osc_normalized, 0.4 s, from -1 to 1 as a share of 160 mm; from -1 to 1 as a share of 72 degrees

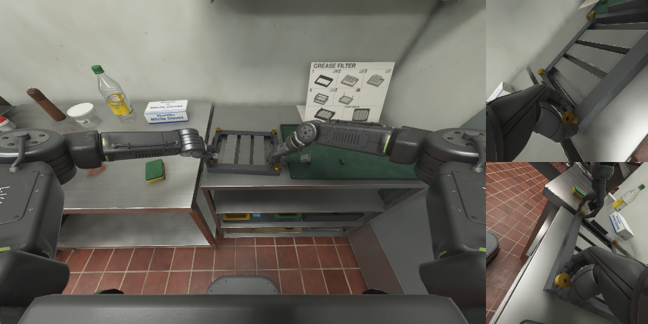R 537 -141 53, -3 -13 -99, 26 96 -13, 20, tips 12 23 104, 20 56 105, 5 55 105, -8 33 52, -18 33 46. L 552 135 53, -11 2 -99, -98 17 11, 20, tips 13 -24 104, 20 -56 105, 5 -58 105, -8 -34 51, -17 -33 46. Base. Head 0 50. Camera 130 0 573, 64 0 -77, 0 -100 0

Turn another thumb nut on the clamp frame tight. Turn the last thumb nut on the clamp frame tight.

[0.002, -0.004, -0.001, -0.001, 0.000, -0.547, 0.87, 0.000, 0.000, 0.000, 0.000, 0.000, 0.000, 0.000, 0.000, 0.000, 0.001, -0.001, -0.013, -0.004, 0.007, -0.016, 0.005, -0.001, -0.004, 0.002, 0.001, -0.556, 0.88, 0.001, -0.005, -0.006, -0.001, 0.007, -0.002, 0.000, 0.007, -0.004, 0.001, -0.005, -0.013, -0.004, -0.007, -0.015, 0.000, 0.000, 0.000, 0.000, 0.000]
